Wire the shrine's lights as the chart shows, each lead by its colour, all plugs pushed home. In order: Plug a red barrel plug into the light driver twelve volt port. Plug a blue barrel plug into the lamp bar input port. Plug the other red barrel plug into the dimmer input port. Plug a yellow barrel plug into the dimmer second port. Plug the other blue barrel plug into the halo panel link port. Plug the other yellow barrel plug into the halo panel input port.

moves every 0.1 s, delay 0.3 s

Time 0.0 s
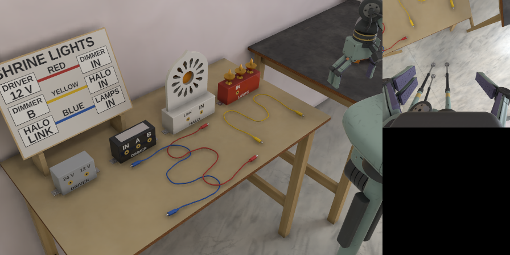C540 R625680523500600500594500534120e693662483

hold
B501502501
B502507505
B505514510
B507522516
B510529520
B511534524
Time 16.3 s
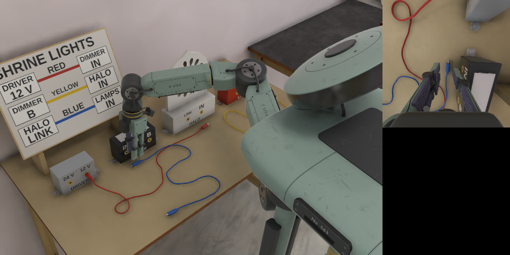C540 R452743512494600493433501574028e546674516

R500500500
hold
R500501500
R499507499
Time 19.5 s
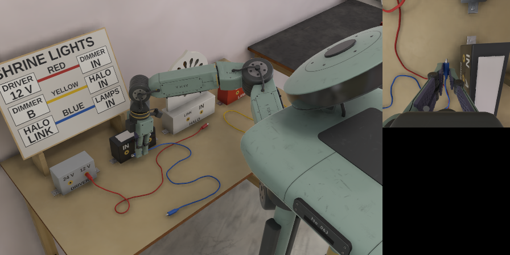C540 R458744516493600495440499580012e550674517

R562500518500519499500e560509493
R562500519499519499500e558504487
R562500521499520499500e555497481
R560500523500520499500e549496479
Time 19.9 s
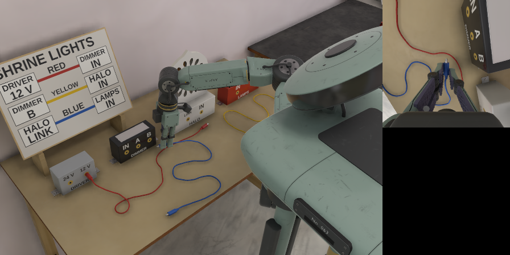C540 R481741522491600497461499592012e573670515

R558501527500520499500
R557501530500520499500
R555501535500521499500
R553500538500521499500
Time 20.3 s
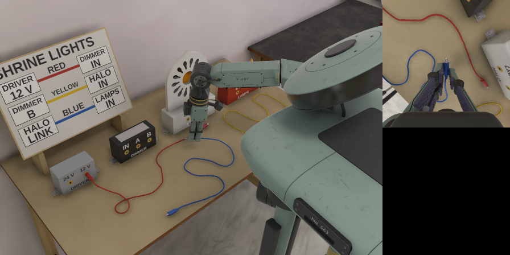C540 R506741531491600499489500599012e596671508

R548500542500521500500
R545500545500521500500
R543500549500521499500e507508498
R539500550500520499500e500508503
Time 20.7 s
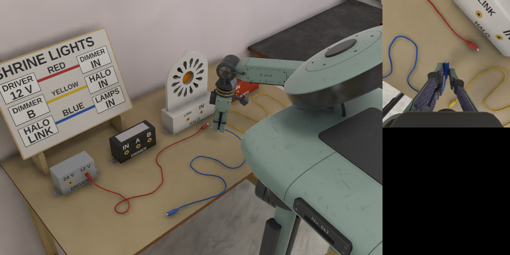C540 R528742545491600501518501598012e610670500

R538500553501521499500e495508507
R535500553501520499500
R533501552501519499500
R530502550501518500500
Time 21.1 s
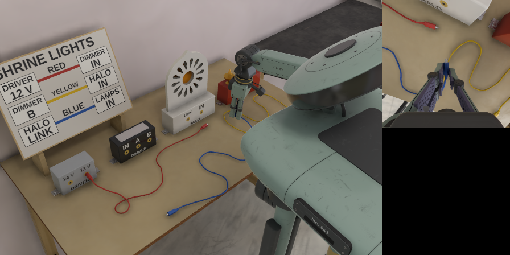C540 R546742565492600502546502589012e613673498

R522505543501515500500
R513507537501511499500e478508517
R503511531501507499500e476508517
R496513526501505499500
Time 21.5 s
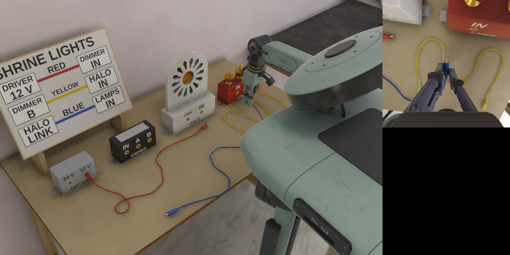C540 R559742586493600505567501574012e608676503

R492513519
R491510513
R493505506
hold
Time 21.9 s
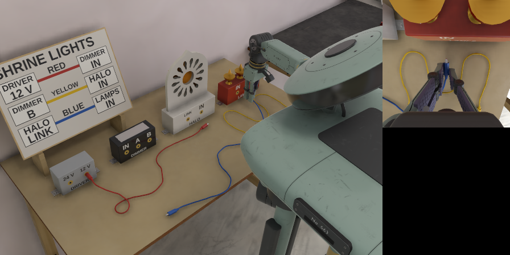C540 R561747598494600505575501566012e599681510

R499501500
hold
hold
hold
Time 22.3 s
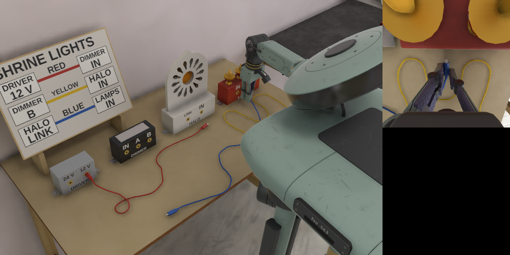C540 R559748600495600506575500566012e595683513

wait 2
R497499503501501500500
R494499505501502501500
R493499507
R493500507500501500500
R494499506
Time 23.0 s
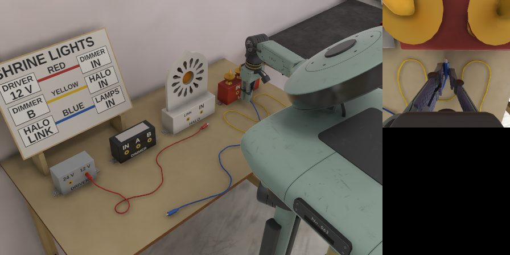C540 R558748601494600506575500566012e595683513

R495500505
R495500506
R495500506
R495500507
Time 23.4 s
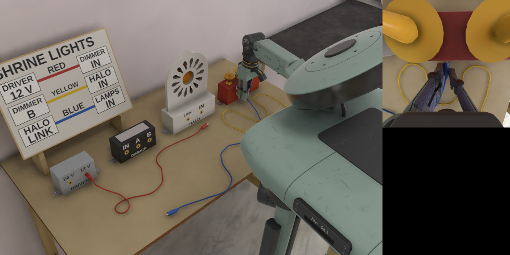C540 R556748603494600506576500565012e591684515

R494500507
R493501508
R493501509
R496501505
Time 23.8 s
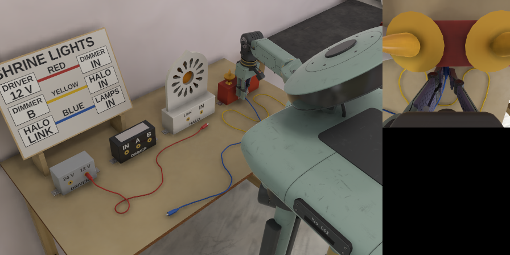C540 R554748605495600505576501565012e587685516

R499501502
R500501501
hold
hold
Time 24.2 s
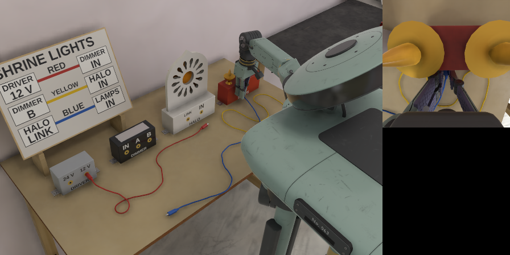C540 R553748606495600505576500565012e584686517

R499501501500501500516
hold
hold
hold
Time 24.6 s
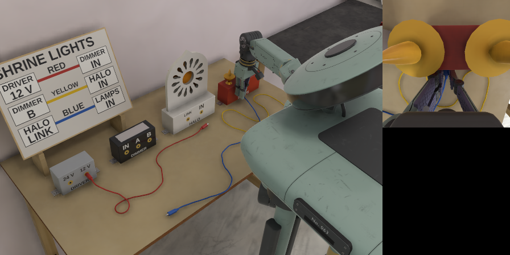C540 R553748606494600506576500565012e586685517

hold
R498500500
hold
hold
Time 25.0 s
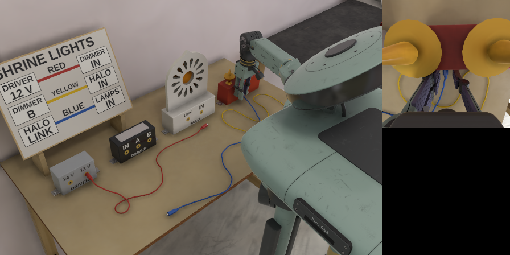C540 R554748606495600506577500564028e586686517

R500491498
R503481494501498501500
R506475488501490501500
R507478482500479500500
R503487477500466500500
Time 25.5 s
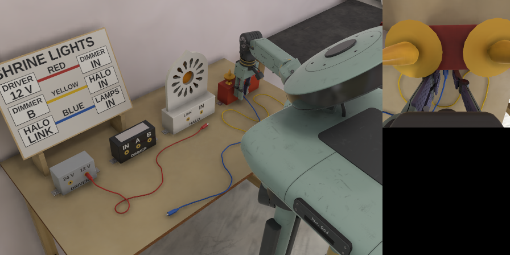C540 R554747606495600506577500564028e586685516

R501495473500457500500
R500500472499452500500
R499501473499451500500
R496501476499451500500
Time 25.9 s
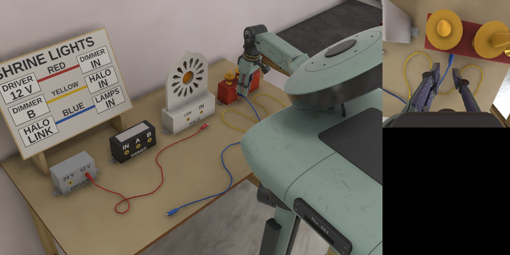C540 R555739599493600506556499583028e594679512

R494501478500451501500
R493500480500451501500
R492500482500452500500
R491500483500451499500
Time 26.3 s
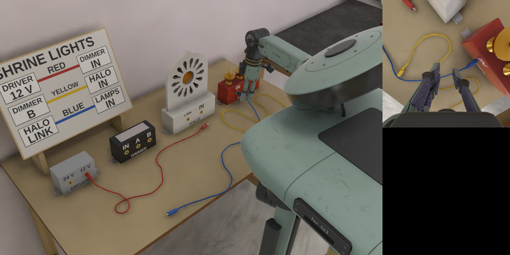C540 R555739588492600500491499600028e602679508

R489501484500451500500
R489501485499452500500
R489501487499454500500
R490500490500462500500
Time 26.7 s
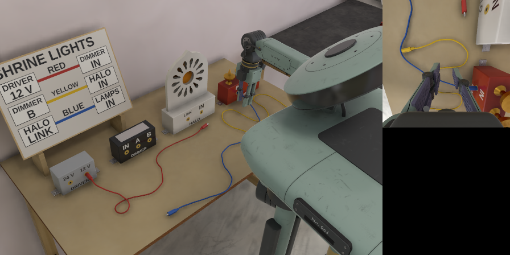C540 R552739580494600495429499571028e604681507

R492500492500469500500
R492500493500472500500
R492500493500472500500
R490500491500465500500
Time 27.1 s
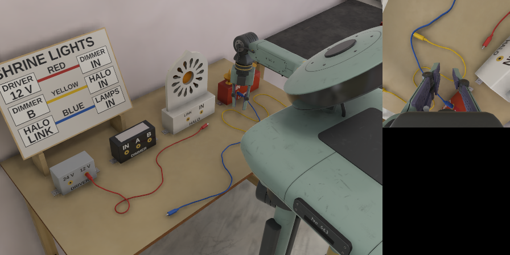C540 R547739575498600492401499516028e603682508

R487500490500457500500
R485501490500452500500
R484501491500451500500
R484500491500451500500
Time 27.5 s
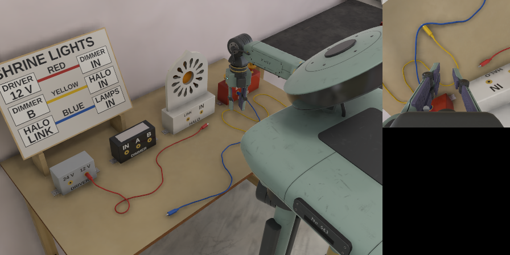C540 R544739572502600492404500472028e602682509

R483500492500451500500
R481500494500451500500
R479501496500451500500
R477500498500451500500
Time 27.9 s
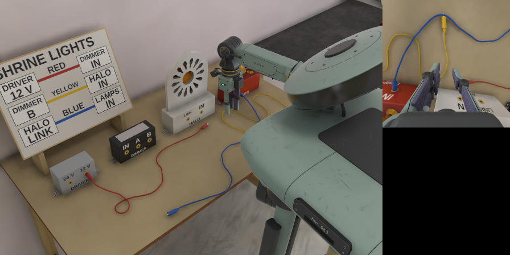C540 R537739568507600495443500418028e600683510

R475501500500451500500
R473501501500451500500
R472503501500454500500
R471508496500462501500
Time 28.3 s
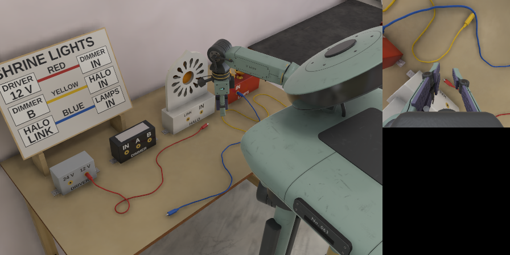C540 R529740566508600501509500400028e597684512

R473512491500472501500
R480512488500484500500
R487510490501493500500
R494506494
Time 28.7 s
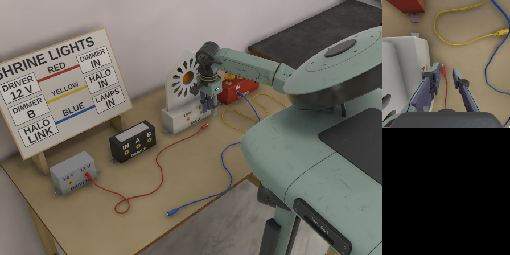C540 R518741566506600506567500425028e590686515

hold
hold
hold
R500507500499501500500
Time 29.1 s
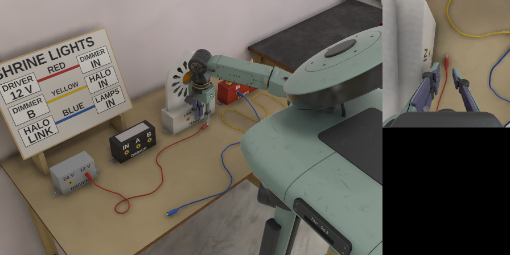C540 R511745562505600507577501436028e588688516

R500513501499502500500
R500517501
R500517501500502500500e501511501
R501515500e501511501
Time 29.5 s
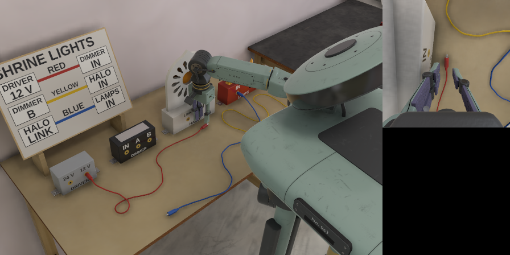C540 R512747562505600506576500435028e588689516

R501513501
R501510501
R500509501
R500506500
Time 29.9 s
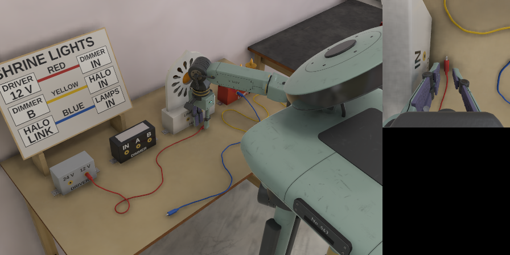C540 R512753562505600506575500434028e588693517

hold
hold
R500500500500500500472
hold
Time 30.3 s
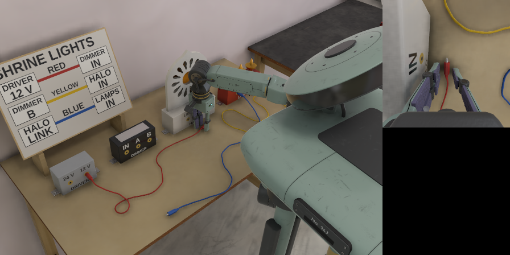C540 R512756563505600506575500434028e588695517

hold
hold
hold
hold
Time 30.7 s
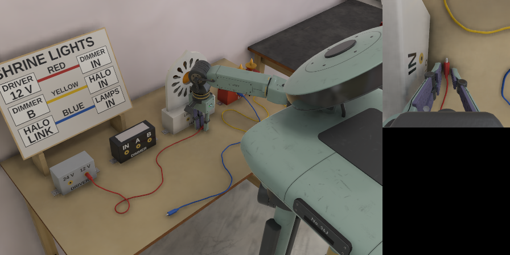C540 R512756563505600506575500434018e589695517

hold
hold
R500491500
R500480499
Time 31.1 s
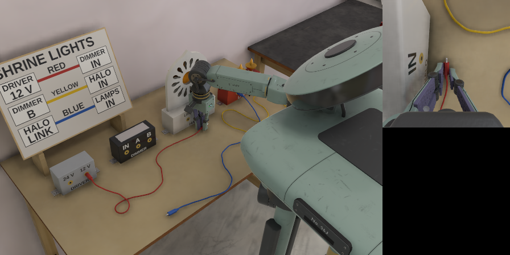C540 R512756563505600506575500434012e588695517

R498469495500497500500
R495466488500494500500
R489472474500486500500
R483483459500479500500
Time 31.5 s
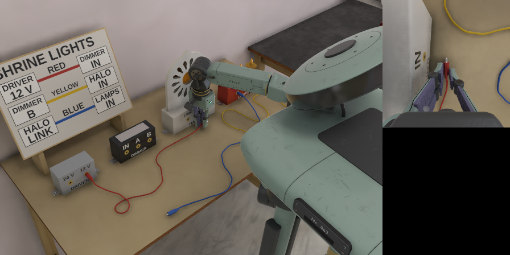C540 R512751562505600506575500434012e589693517

R478493449500474500500
R475498444499471500500
R471500444499469500500
R468500446499469500500
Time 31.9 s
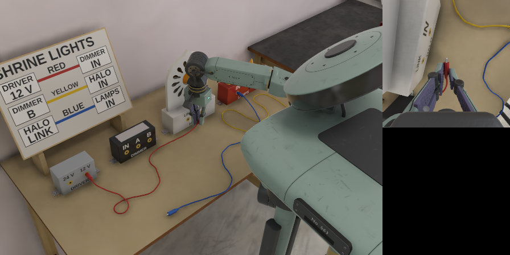C540 R506741550504600508588501452012e589687516

R463499449499469500500
R459499452499467500500
R455499459500468500500
R451500463500468500500
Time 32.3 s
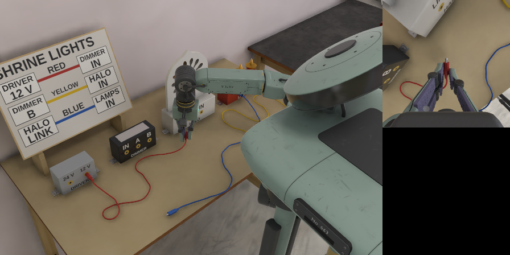C540 R494741528500600509600500494012e586687517

R450500468500470500500
R454501474500473501500e455507503
R459504482500478501500
R466508491500483501500
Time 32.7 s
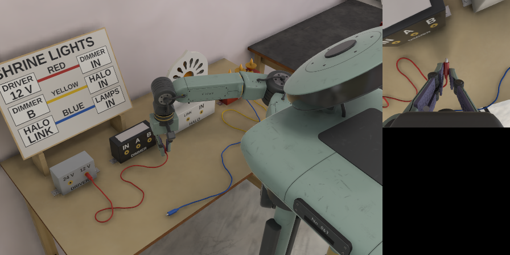C540 R476741511497600508592499538012e569687520

R472512500500489501500
R477513505500493501500
R484512508500496501500
R489510508
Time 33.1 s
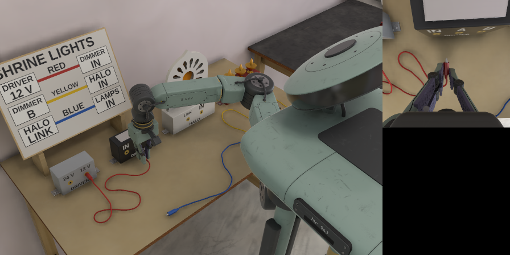C540 R460743505495600507577500563012e552689521

R495506505500500500500
hold
hold
hold
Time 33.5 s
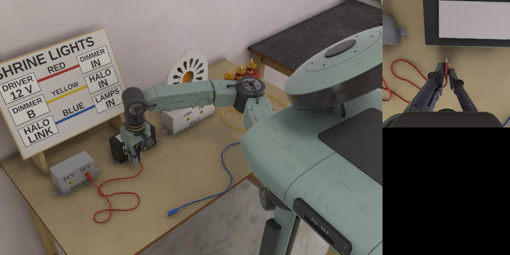C540 R453748508494600506574500567012e546692521

hold
R498500503
R495500505500499500500
R494500507
R494500506
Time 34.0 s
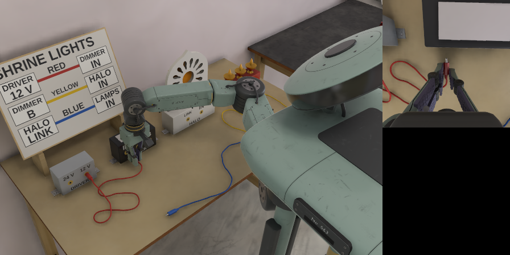C540 R453748508494600506574500567012e546692520

R494500506
R495500505
R495500506
R495500506
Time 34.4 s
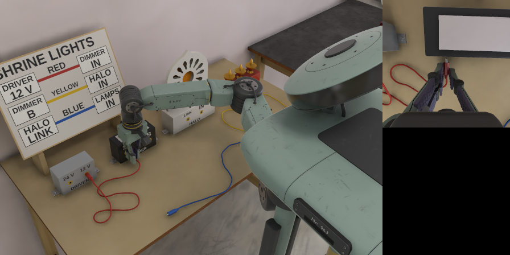C540 R451748511494600506574500567012e544692520

R495500506
R495499507
R494499508
R494499508
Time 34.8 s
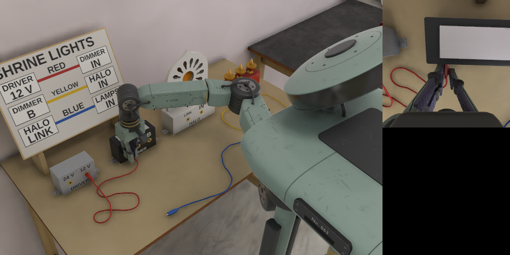C540 R449748512495600505574500568012e542693520

R496499505
R500499501
R500499500
hold
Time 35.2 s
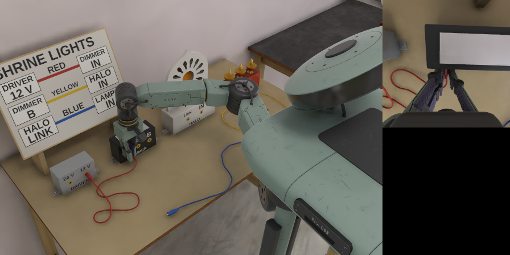C540 R448748514495600505574500568012e541693520

R500499501
hold
R500499501500500501516
hold
hold
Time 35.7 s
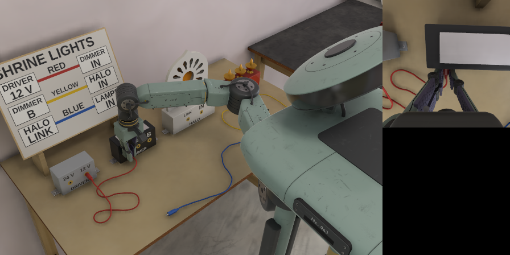C540 R448748514494600506574500568012e541693520

hold
hold
hold
hold
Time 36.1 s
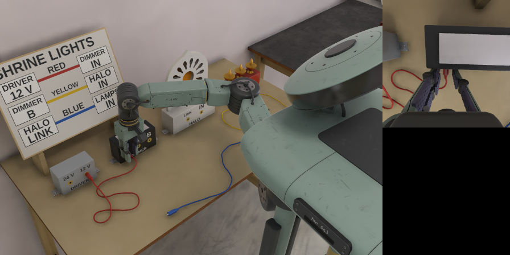C540 R448748514494600506574501568028e542693520

hold
R502491497
R506482495500501499500
R512476496501505500500
R520478500500512500500
R531487508500523500500
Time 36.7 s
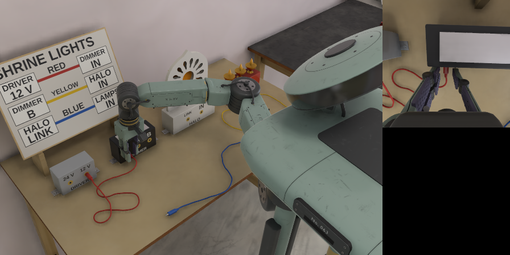C540 R449746513494600506574501568028e542692520

R542495515499534500500
R551500520499542499500
R553501522500545499500
R554501522500546499500
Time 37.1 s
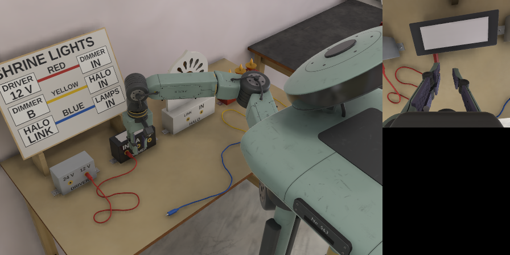C540 R458738514495600508587501549028e549687520

R556501522500547499500e547498495
R557501523499547500500e547498492
R556501523499547500500e546496489
R554501522500546499500e543494487
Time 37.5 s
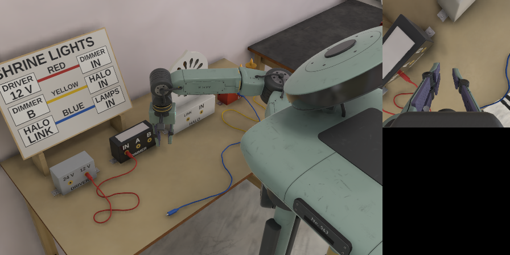C540 R480739523500600509599501488028e567684520

R554501521500546499500
R554501522500546499500
R555501522499546499500
R555500522499547500500
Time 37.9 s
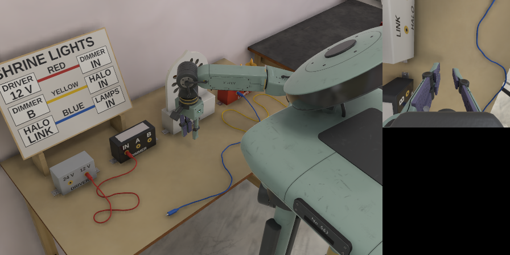C540 R503739532506600506570501429028e587683516

R555500523500547500500
R554501522500546499500
R553501521500544499500
R548503519500538499500
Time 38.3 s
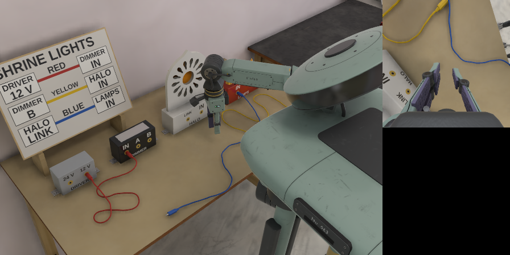C540 R526739541508600501512500401028e603681508

R541505516500530499500
R535509514500522499500
R530511512500514500500
R522511508
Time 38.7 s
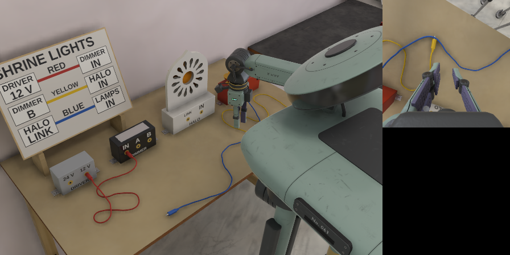C540 R546740549507600496455500410028e614680500

R514509505500502500500
R507505503
hold
hold
